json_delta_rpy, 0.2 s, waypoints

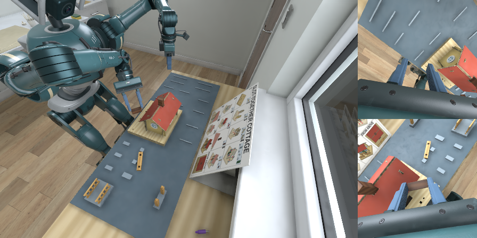R 370 -63 167, 47 -40 -79, -68 -73 -3, 43. L 404 223 231, 1 -1 -100, 47 -88 2, 42. Base. Camera 710 -463 679, -21 62 -76, 93 37 5

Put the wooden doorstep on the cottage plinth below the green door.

{"right": {"position": {"x": -9.2, "y": 50.9, "z": -30.9}, "rotation": {"roll": -1.7, "pitch": -4.5, "yaw": 32.7}, "grip": 0.30}, "left": {"position": {"x": 0.0, "y": 0.4, "z": -0.9}, "rotation": {"roll": 0.2, "pitch": 0.2, "yaw": 0.0}}}
